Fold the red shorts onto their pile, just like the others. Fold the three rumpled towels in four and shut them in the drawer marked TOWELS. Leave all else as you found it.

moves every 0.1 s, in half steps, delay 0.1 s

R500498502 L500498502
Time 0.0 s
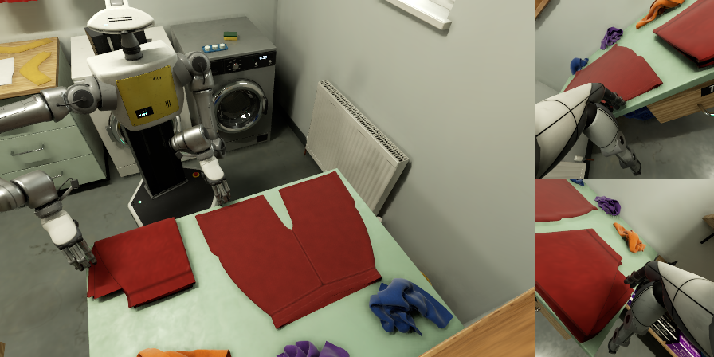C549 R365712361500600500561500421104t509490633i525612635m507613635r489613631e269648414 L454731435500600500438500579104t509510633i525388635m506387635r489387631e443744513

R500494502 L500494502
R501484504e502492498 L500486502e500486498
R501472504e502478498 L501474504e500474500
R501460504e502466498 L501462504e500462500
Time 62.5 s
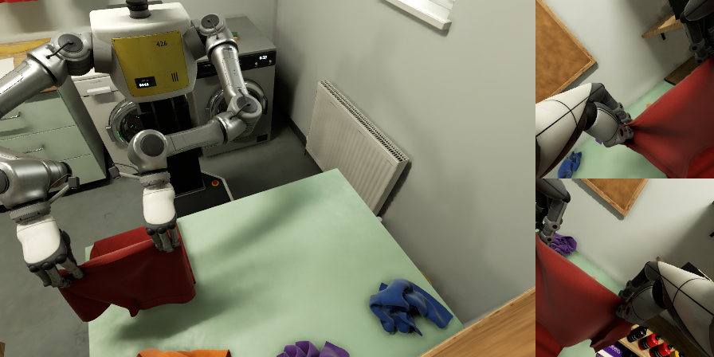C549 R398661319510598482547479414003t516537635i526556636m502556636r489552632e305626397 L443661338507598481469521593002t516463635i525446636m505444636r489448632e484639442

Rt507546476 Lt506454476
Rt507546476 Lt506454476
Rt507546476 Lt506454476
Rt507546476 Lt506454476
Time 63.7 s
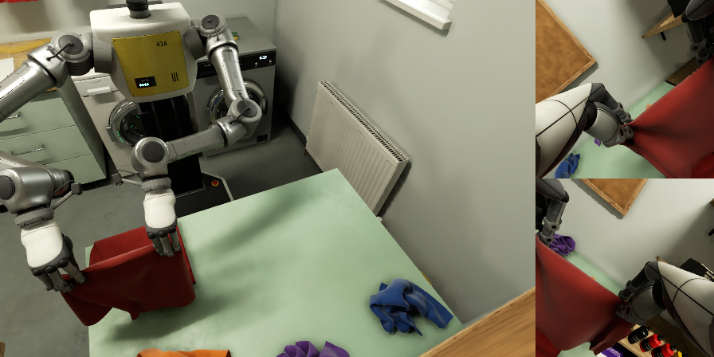C549 R397667318512597478546474415003t516537635i526556636m502556636r489552632e303631399 L443667338508597475469526592002t516463635i525445636m505444636r489448632e484644443

R489546529486500492500t507546476e474548525 L494548530485500495500t506455476
R486544533486500492500t506546476e475556529 L490546534485502495500t506455476
R485544538486500492500t506546476e474558534 L489544539485500495500t506455476i492527486
R483542538486500492500t506546476e474558536 L488542541487500494500t506455476
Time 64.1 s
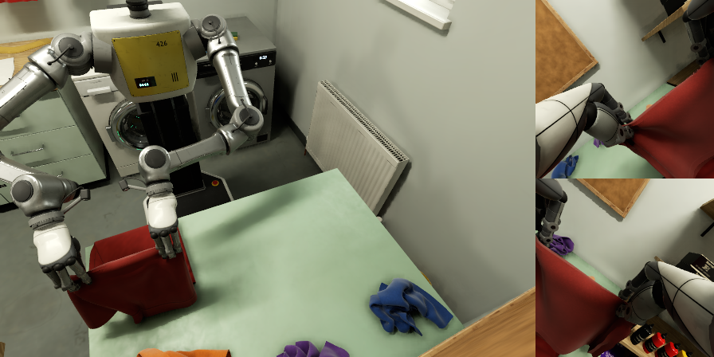C549 R395675321516594469545465418003t516537635i526556636m502556636r489552632e298641404 L441675341511594466470535589002t516463635i525445636m505444637r489448632e487654448

R483538540486500492500t506546476e475556538 L486540542487500494500t506455476
R483538540486500492500t506545476e477556539 L487538539487500496500t506454476
R483532540486500492500t506545476e479554541 L488534541487500496500t506454476m500517491
R484532542486500492500t506545476e480554545 L486530543487500494500t506454476
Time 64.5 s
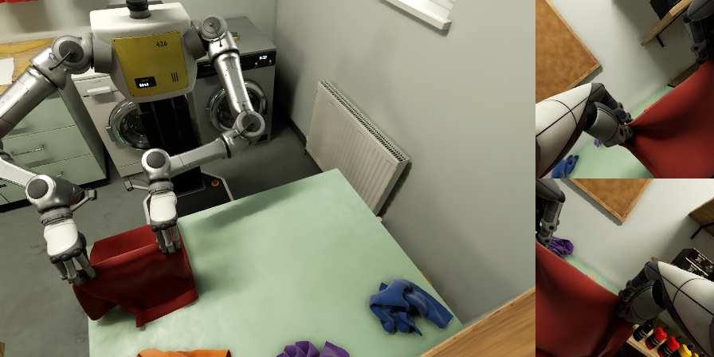C549 R392684329522589460542454422003t516538635i526556636m502557637r489552632e292651412 L438684349515589456472546584002t516463635i526445636m505443637r489448632e488663453

R482530544486500492500t506545476 L485530546487500494500t506454476
R481528547488500492500t506545476 L485530546487500494500t506454476e502530522
R481528547489500494500t506545476 L485530548487500494500t506454476e502528522
R481528547487500494500t506545476 L483528548487500496500t506454476e500530522
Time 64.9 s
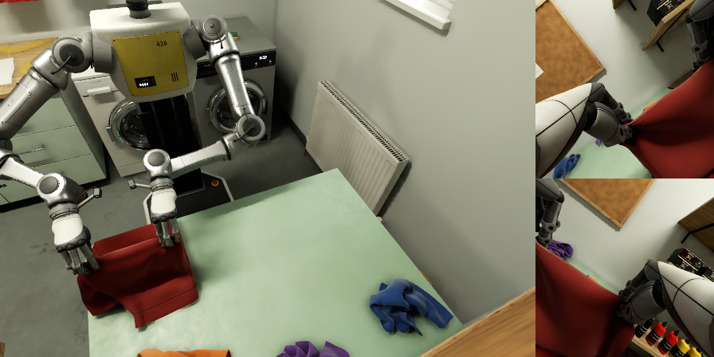C549 R388690338526584452540445426003t516538635i526557637m502557637r489552632e287662422 L434690357517583448474555579002t516462635i526445636m508443637r489448632e489670458

R481528547486500492500t506545476 L483528548487500496500t506454476m497518490e496530523
R481530547486500492500t506545476 L483530548487500494500t506454476
R481528547486500492500t506545476 L483528548487500494500t506454476
R483530546488500492500t506545476 L485530546489500496500t506454476
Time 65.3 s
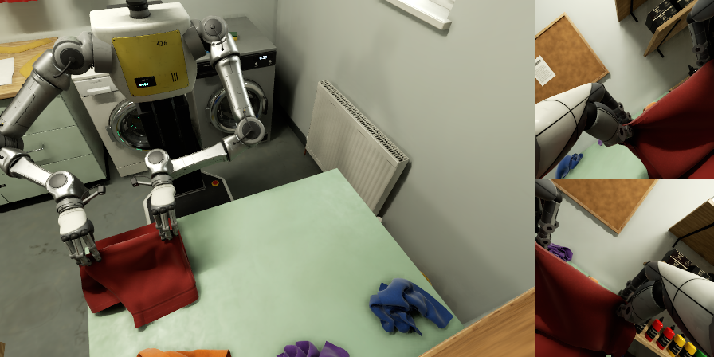C549 R385695345529579445537438431003t516538635i526557637m501557637r489552632e283673435 L431695365519578441475562574002t516462635i526445636m508443638r489448632e489676463

R482530544489500494500t506545476 L485532546489500496500t506454476
R482532542489500494500t506545476e505554577 L486532543489500496500t506454476e494524520
R482532542489500494500t506545476 L484532544489500496500t506454476e493522518
R482532542489500494500t506545476 L484530544489500496500t506455476e491522518
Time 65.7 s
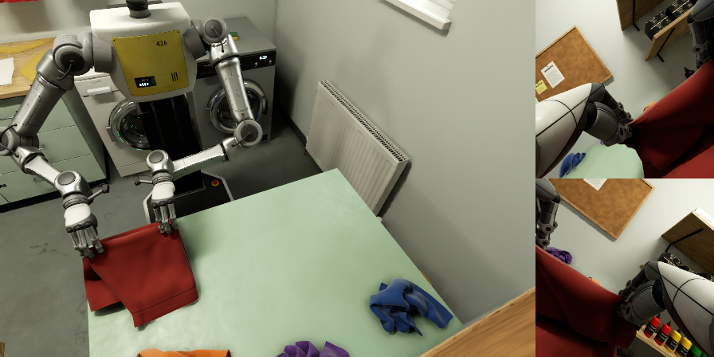C549 R381702355533572439534430437003t516538635i526557637m501557637r489552632e283684450 L427702375522572434477570568002t516462635i526445636m508442638r489448632e487682469

R484530542489500494500t506544476 L484530544489500496500t506455476e488524521
R484528542491500494500t506544476 L486530542489500496500t506455476e487522519
R487524535493500493500t506544476 L488526535491500496500t506455476e489516514
R494514524491498496500t506544476e580566596 L493518526493500497500t506455476
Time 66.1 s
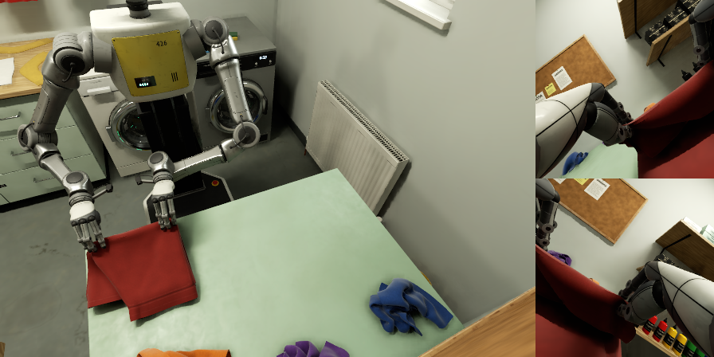C549 R378708363535566434531425442002t517539634i527557637m501557637r489552632e288695469 L423709383524566428479575562002t517461635i526445636m508442638r489448632e485687473

R497506517491498496500t506544476e643586615 L494516524494500499500t506455476
R489520525495500497500t506544476e686582627 L493518526494500499500t506455476
R483534536497502496500t506544476e681556613 L490522531493500497500t506455476
R483528536493502495500t506544476e640526581 L488522533491500496500t506455476
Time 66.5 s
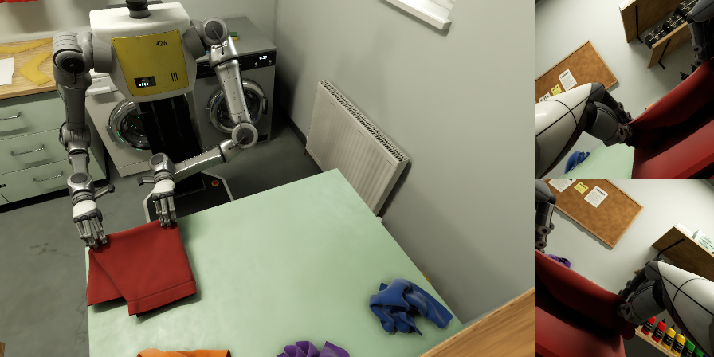C549 R376712367538562431530421446002t517539634i527557637m501557637r489552632e312710491 L421713387525562425480579559002t517461635i526445636m508442638r489448632e484690475

R487520527493502495500t506544476i491471485e591510549 L489520529t506455476
R491514518t506544476e554502526 L491512518496500499500t506455476
R496506509498500498500t506544476e525500511 L498506509t506455476
Rt506544476 Lt506455476
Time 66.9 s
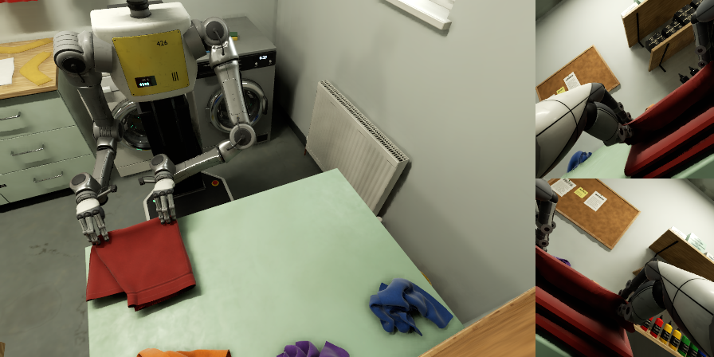C549 R373717373539558428527419449002t517539634i527557637m501557637r489552632e334713504 L419717392526558422482582555002t517461635i526445636m508442638r489448632e481693478

Rt506544476 L501498504t506455476
Rt506544476 Lt506455476
Rt506544476 Lt506455476
Rt506544476 Lt506455476
R499498504t506544476 L501498504t506455476
R497498507t506544476 L501500506498500498500t506455476
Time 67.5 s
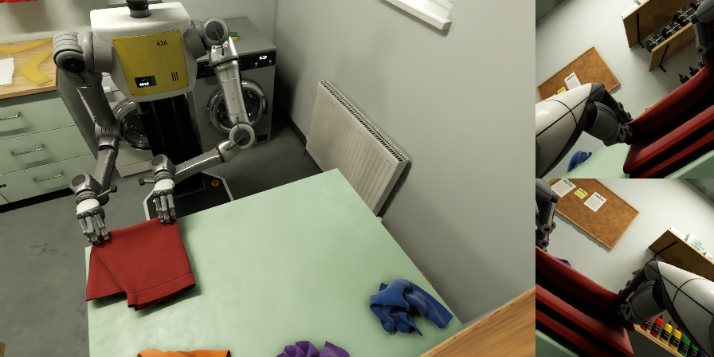C549 R373717373539557428527418449002t517539634i527557637m501557637r489552632e335713504 L419717393526557422482582555002t517461635i526445636m508442638r489448632e481693478

R496500509498500498500t506544476e505500507 L500502510t506455476
R494502513496500499500t506544476e510500510 L497502515496500499500t506455476
R495504515495502497500t506544476e513500514 L495504517496500499500t506455476
R493502516495502497500t506544476e513498514 L495504517496500499500t506455476
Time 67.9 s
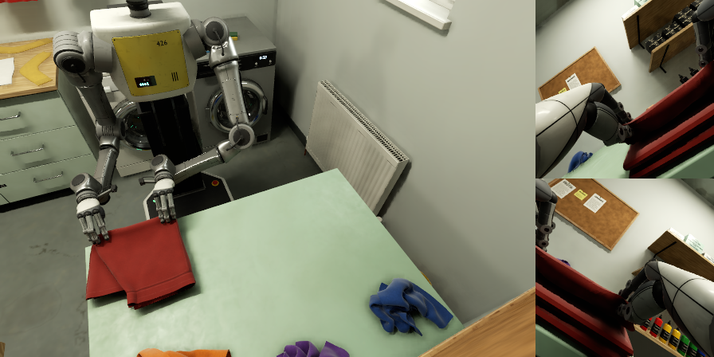C549 R373717374539557428527418450002t517539634i527557637m501557637r489552632e336713506 L419718394526556422482583554002t517461635i526445636m508442638r489448632e481693478

R494502513496500499500t506544476e510498510 L497504515496500499500t506455476
R496502511496500499500t506544476e505498507 L498502513496500499500t506455476
R496502509t506544476e499500504 L500502508t506455476
Rt506544476 Lt506455476
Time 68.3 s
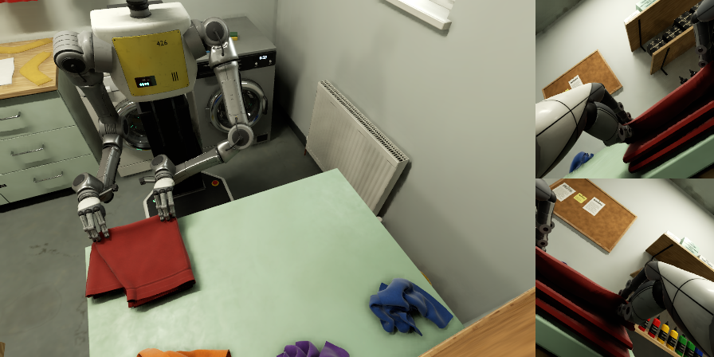C549 R372718376540554426526416453002t517539634i527557637m501557637r489552632e338713509 L418719396526554420483584551002t517461635i526444636m508442638r489448632e480694479

Rt506544476 L501498504t506455476
Rt506544476 Lt506455476
Rt506544476 Lt506455476
R500498502t506541479i492473487r500501500 Lt506458478i492526487m498517490r500500499
Rt502524489i496488494m504496496r500509501 Lt502475489i497508497m499505495r500491501
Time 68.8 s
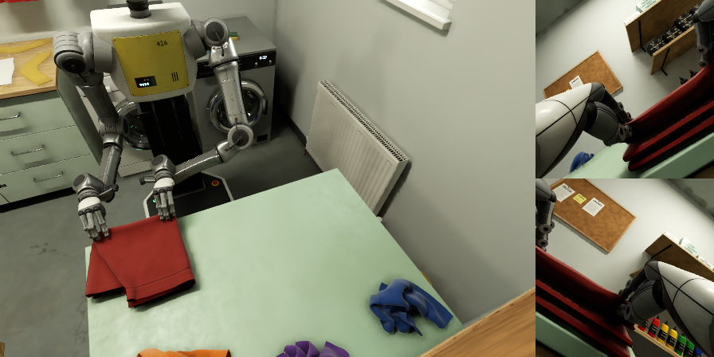C549 R371719377540553425525415453002t517539634i527558637m501557637r489552632e337713510 L417719397527553420483585550002t517461635i526444636m508442638r489448632e480695480

Rt499498498i499511500m504512498r500521501 Lt499502498i499488501m500489498r500482501
Rt497484500i499514499m504519499r499525499 Lt497516500i500480500m502483499r500479501
Rt497480500i499520498m503519498r500518499 Lt497521500i499479499m501484498r500479500
Rt497481501i499517498r500509499 Lt497519501i499484498m501486499r500489499
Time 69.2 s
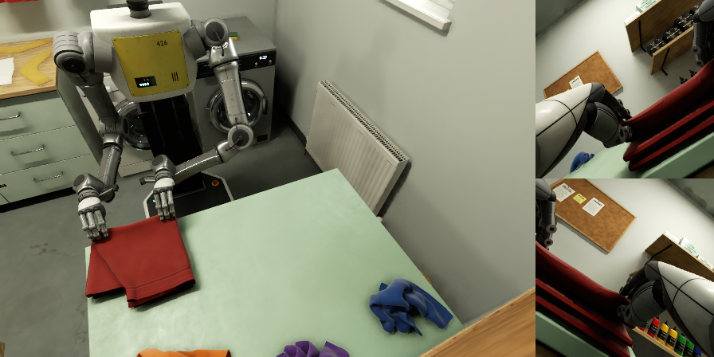C549 R371719377540553425525415453014t516537633i526566636m505568635r488570633e338713510 L418719397527553420483585550013t516462633i526435637m506433636r489432633e480695480

Rt499494500i499508499m501504499 Lt499507500i499494499m501493500
Rt500500501i500501500 Lt500500501i499500499r500499499
Ri500498501m499499501 Lt500498500
Rt500502500 Lm500501500
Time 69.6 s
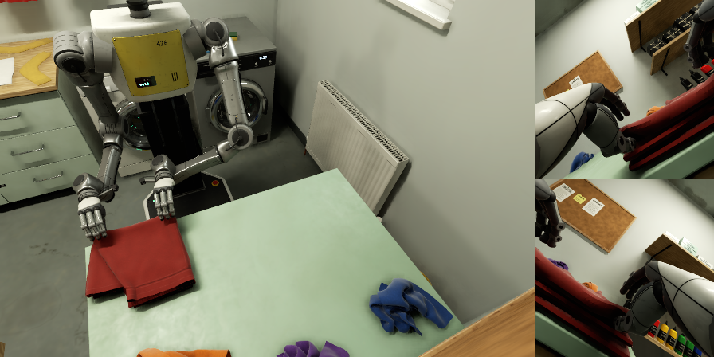C549 R371719377540553425525415453044t514520634i525581635m507580634r488579632e337713509 L418719397527553420483585550043t514479634i525420636m507420635r489421632e480695480

Ri500499500
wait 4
R503498504
R505498503 L502498502
hold
hold
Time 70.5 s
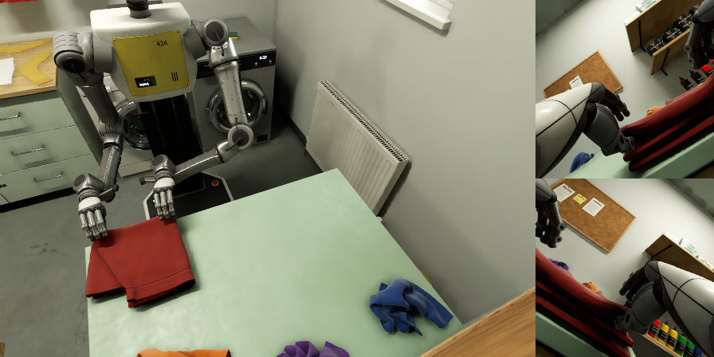C549 R372719377540553425525415453040t514522634i525579635m506579635r488579632e338713510 L418719397527553420483585550040t514478634i524421635m507421635r489421631e480695480

hold
R497496507 L500498508
R496496513e487496509 L496496513
R494494520e480494514 L494496520
R490492524e481494518 L490494524
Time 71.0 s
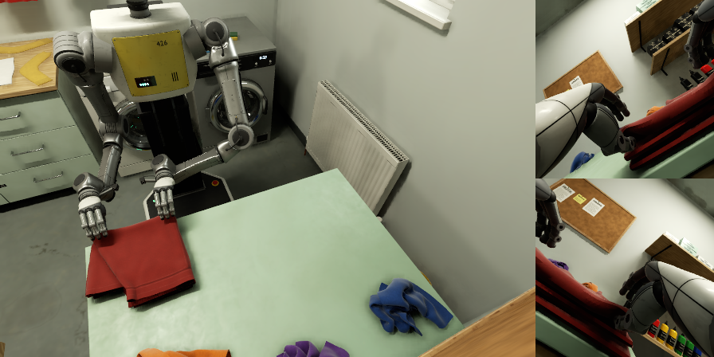C549 R372719378540553425525415453040t514522634i525579635m506579635r488579632e337712511 L418719398527553420483585550040t514478634i524421635m507421635r489421631e480695480

R489492527e486494521 L489492527
R491490526e488492523 L489490527
R491488526502500502500e484490522 L491490526502500500500
R491488526e473490520 L491488526504500501500
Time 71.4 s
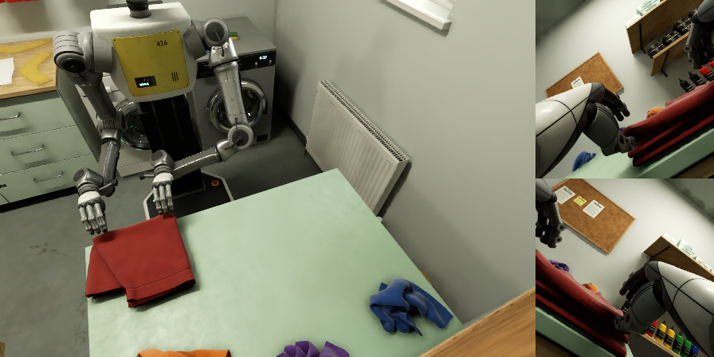C549 R370718382540553425525415453040t514522634i525579635m506579635r488579632e333711515 L416718402527553420483585550040t514478634i524421635m507421635r489421631e479696482

R490486524505498503500e456488517 L490484524507500503500
R490484524507498505500e445486513 L490482524509500502500
R490482522509500504500 L492482522509500502500
R492482520507500505500 L492484520507500503500e495514517
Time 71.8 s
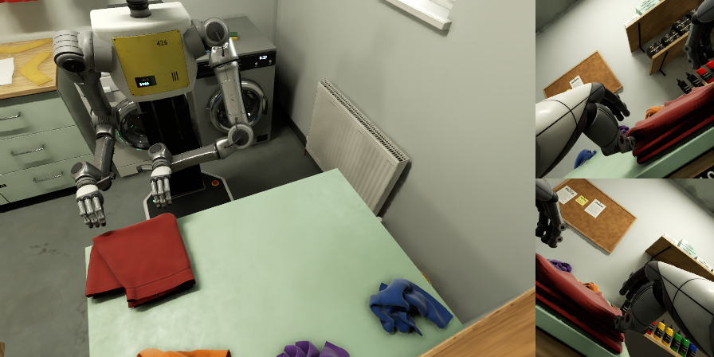C549 R367715388539557428527418450040t514522634i525579635m506579635r488579632e325708519 L413715408526557422482582554040t514478634i524421635m507421635r489421631e479697483

R495484517505500503500 L495486515505500503500e492516524
R496488513504500501500 L496488513504500501500e494514522
R500492508
hold
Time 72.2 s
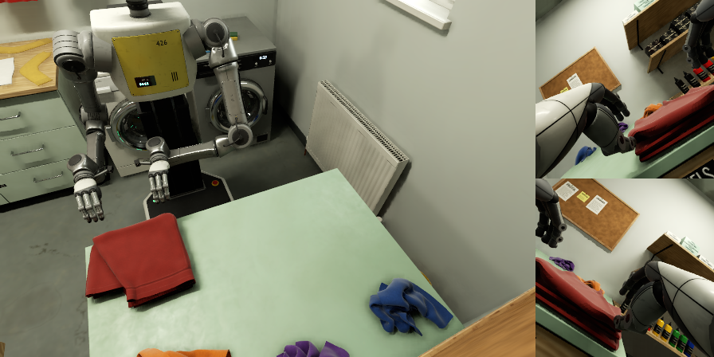C549 R366712391537561430529421446040t514522634i525579635m506579635r488579632e314705520 L412712411525561425481579558040t514478634i524421635m507421635r489421631e479699487

hold
hold
B500501500
B500508500
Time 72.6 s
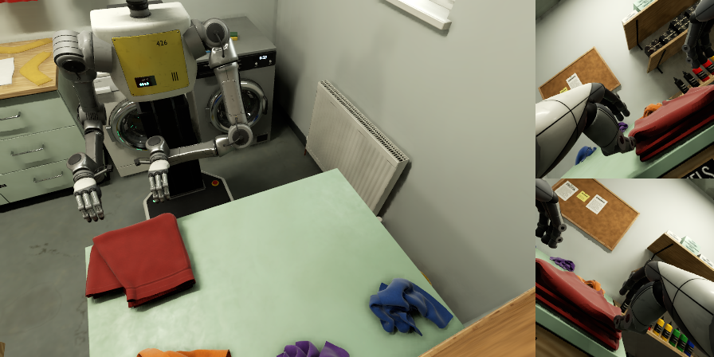C549 R366712391538562431529421446040t514522634i525579635m506579635r488579632e313705520 L412712411525561425481579559040t514478634i524421635m507421635r489421631e479700487

B499522500
B499537499
B498549499
B498557499
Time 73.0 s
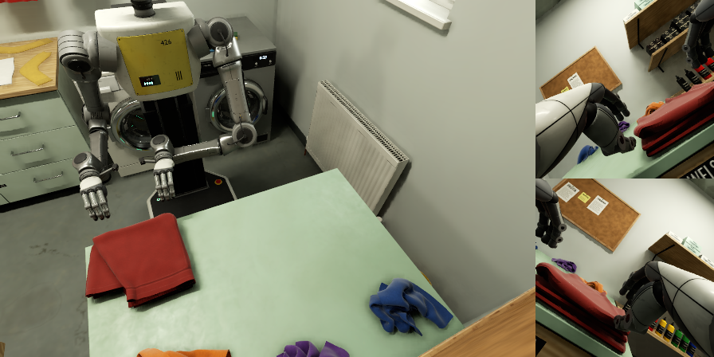C549 R372712394538561431529421446040t514522634i525579635m506579635r488579632e321705524 L418712414525561425481579559040t514478634i524421635m507421635r489421631e486700491

B498560499
B498558499
B498551499
B499540499
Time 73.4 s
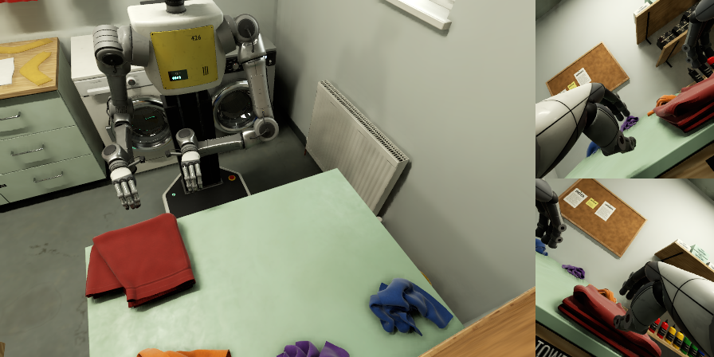C549 R392712404537561430529421446040t514522634i525579635m506579635r488579632e342705534 L438712424524561425481579558040t514478634i524421635m507421635r489421631e507700501

L496498501 B499526500
R494500499500500500500
hold
hold
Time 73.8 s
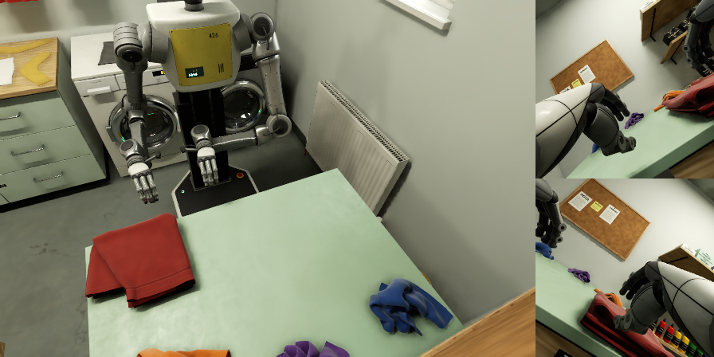C549 R406712411537562430529421446040t514522634i525579635m506579635r488579632e353705540 L452712430524561425481579558040t514478634i524421635m507421635r489421631e518700506

hold
hold
R504508509m500499500r500499500 L512486500504502501500t500501500i500499500m500499500r500499500
R499522515502502502500t500501500r500498500 L519474492511504504500t499504500i500496500m500495500r500496500
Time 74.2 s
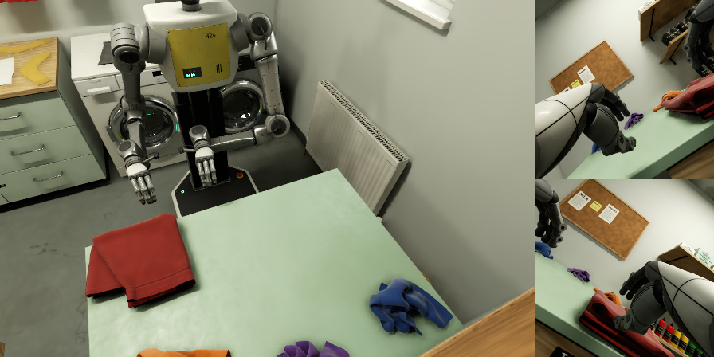C549 R404712410537562430529421446040t514522634i525579635m506579635r488579632e353705539 L450712430524561425481579559040t514478634i524421635m507421635r489421631e518700506

R494536520t501508499i500496500m500498500 L528460484515504505500t499507500i500492500m500492500r500492500
R494546524505502503500t500501500i500499500 L533450479520504506500t499508500i500492500m500491500r500491500
R496552523505502503500t500504500i500498500m500498500 L540446474524506508500t499506500e541472480
R496556521507502503500t500498500 L541446470524506508500e542466473
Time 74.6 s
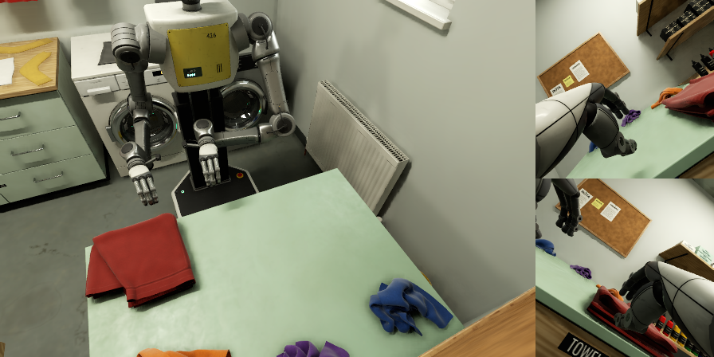C549 R404719414536563431529423444034t515527634i525576635m506577635r488577632e360705545 L455705427520570432481571567053t513483634i524414635m507414636r489414631e524697504

R499556515507504503500 L540448466524506508500e537464472
R500558508505504503500t500499500 L536450464526506507500
R501556504505504503500 L533452463525506505500
R500556502e521506494 L533456461525506505500
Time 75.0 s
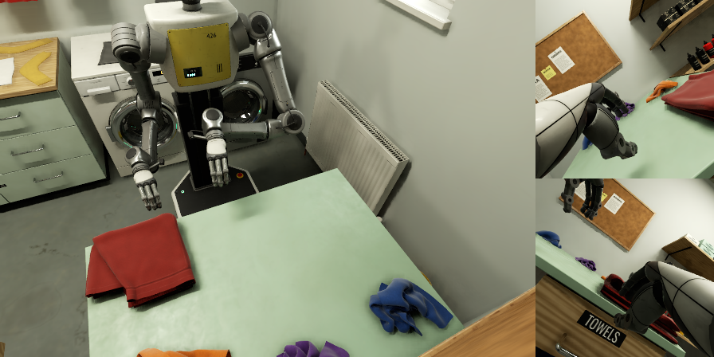C549 R403731417533566433529425440035t514525634i525576635m506576635r488577632e369705548 L463696420513583445481556580059t512487634i525412635m507411635r489411631e531690499

R500554502504502501500e513506491 L533458459527506505500
R500556500504504501500e512506489 L532460457527504505500
R502554500503504504500e514506489 L532462457525504505500
R504554499503504504500e513508485 L532464455525504505500
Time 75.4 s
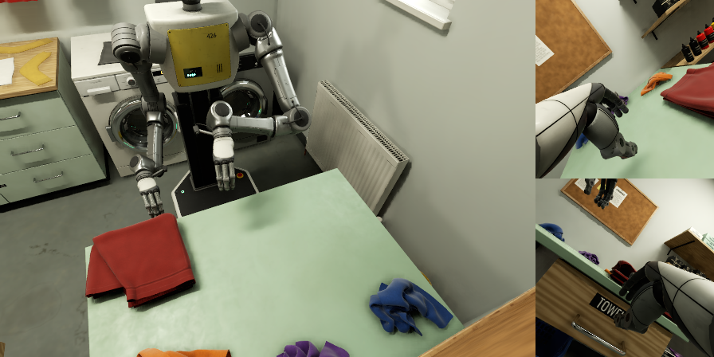C549 R403743416531568434528427438034t514525634i525576635m506576635r488577632e374707546 L470688412508592463483538591059t512487634i525412635m507411635r489411631e535682492

R504548497e511508484 L530470455525504505500
R503544495504502501500e509508482 L524474459523504504500
R501534496e505506485 L520480466517504503500
R502524498502502502500e504504489 L513484475513502504500
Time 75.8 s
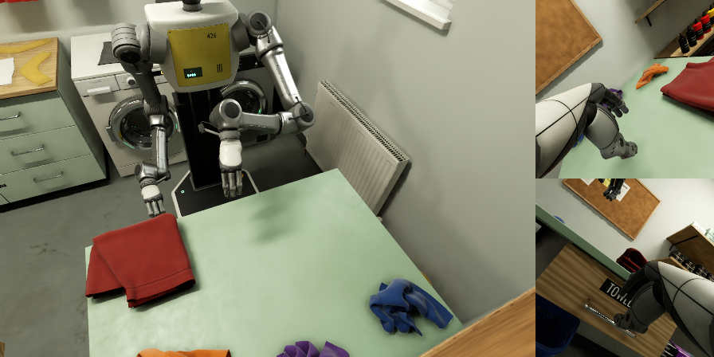C549 R404754416529570435528428436034t514525634i525576635m506576635r488577632e377708543 L476682403504598480485520597059t512487634i525412635m507411635r489411631e536673484

R500512500e501502494 L508490488
Re502502498
hold
R500498502
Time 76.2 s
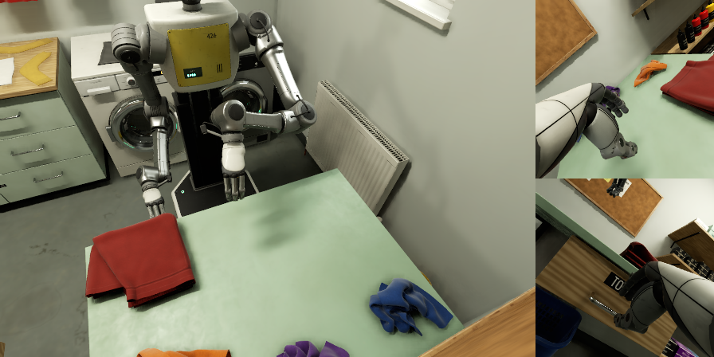C549 R404758415528571435528429435034t514525634i525576635m506576635r488577632e377709542 L477681399502599487485513598059t512487634i525412635m507411635r489411631e537670481

Rt500501500i500499500m500498500r500498500
R502502498t500500501i500500501m501500500r500496500e497500494
R503506495t501509498i499495499m500497499e496502491
R503510493t500501500i500499500m500499500r500498500e497504486
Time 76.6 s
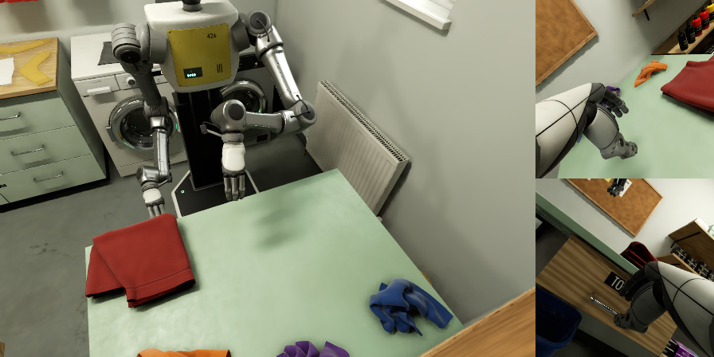C549 R404758415528571435528429435033t515526634i525576635m506575635r488575632e377709542 L477680399502599486485514598059t512487634i525412635m507411635r489411631e537670481

R504512489t500502500i500498500e499506484
R506514487t500510498i500493499m500497500e500508480
R506518487t500499500i500499500m500499500e502508479
R506518487t500498500e502506479
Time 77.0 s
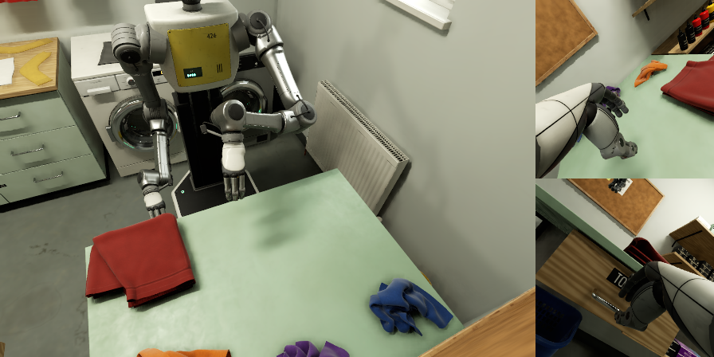C549 R405761412528571435528429435022t516534633i525570635m506573635r488573632e377710538 L477681399502599486485514598059t512487634i525412635m507411635r489411631e537670481

R506516487e502506479
R506514489e500506480
R504514489e500506482
R504512491e499504484
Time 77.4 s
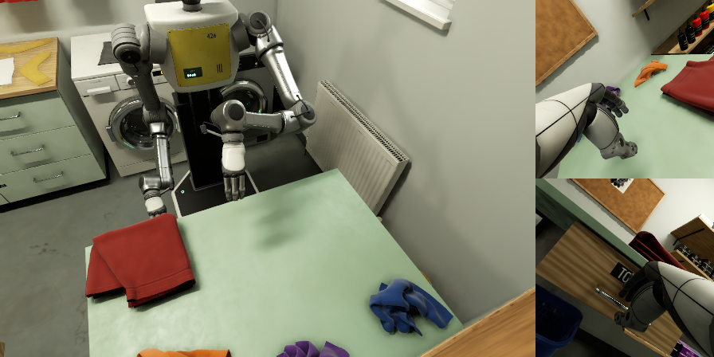C549 R406765409528571435528429435028t515529634i525573635m506573635r488573632e377711534 L477681399502599486485514598059t512487634i525412635m507411635r489411631e537670481

R503508493e498504488
R502502498e498502492
R500500500e499500496
Re500500498
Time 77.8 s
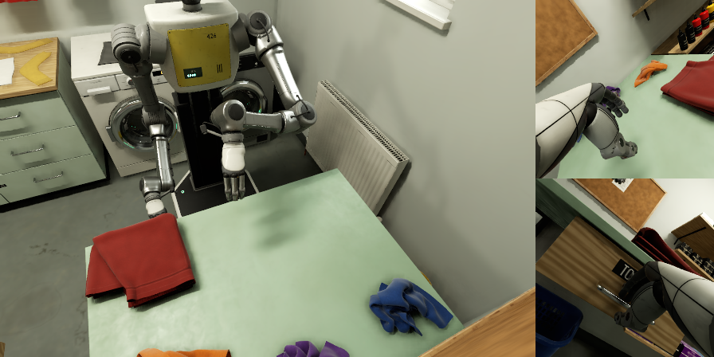C549 R406767408528571435528429435028t515529634i525573635m506573635r488573632e377712532 L477680399502599486485514598059t512487634i525412635m507411635r489411631e537670481

hold
Ri500499500m500499500r500498500
Rt500503500i500496500m500495500r500494500
Ri500495500
Ri500495500m500495500r500494500
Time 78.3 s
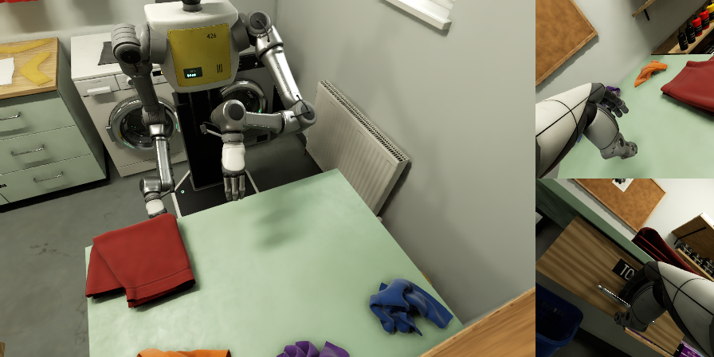C549 R406767408528571435528429435024t515530634i525570635m506570635r488570632e376712532 L477681399502599486485514598059t512487634i525412635m507411635r489411631e537670481

Rt500503501i500495500m500495500r500494500
Ri500495500m500495500r500494500
Rt501503500i500495500m500495500r500494500
Rt501505500i500495500m500495500r500494500
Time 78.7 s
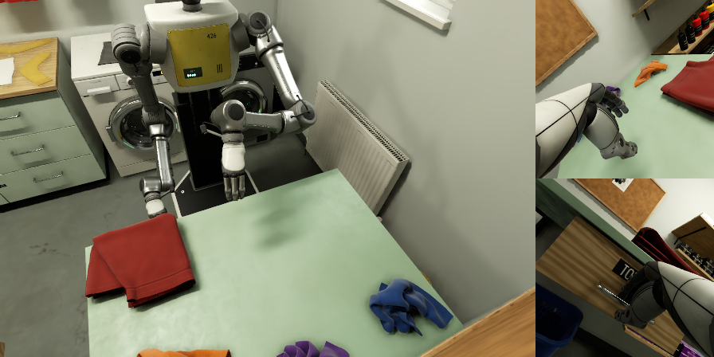C549 R406767408528571435528429435015t516533635i525564635m506564635r488563632e376712532 L477681399502599486485514598059t512487634i525412635m507411635r489411631e537670481

Rt501506500i500495500m500495500r500499499
Ri500495500m500495500
Rt501505500i500495500m500495500
Rt501505500i500499500m500500499
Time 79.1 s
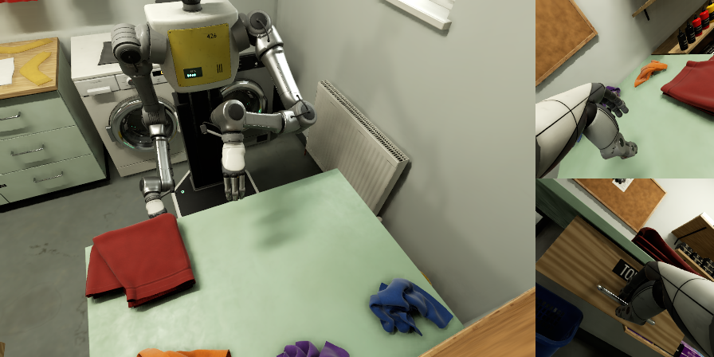C549 R406767407528571435528429435004t517539635i525559636m506559636r488562632e376712532 L477681399502599486485514598059t512487634i525412635m507411635r489411631e537670481

Rt501505500m500501499
Rt500501500i499496499m500498499
Rt501515494i498487495m500492497r500497499
Rt503530485i496478491m499487495r501495498
Rt505540477i494474487m499485493r501493497
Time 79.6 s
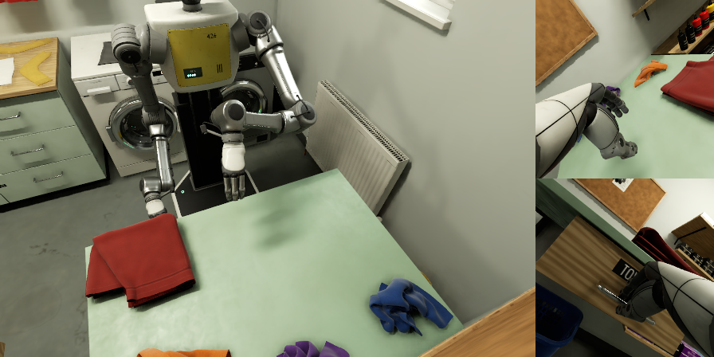C549 R406767407528571435528429435000t517542635i525558636m507559636r488562631e376712532 L477681399502599486485514598059t512487634i525412635m507411635r489411631e537670481

R499496506t505538478
R494492513t504536479i496475487
R490492524t504536479e489494518
R485492538t504535480m499490494e481490530
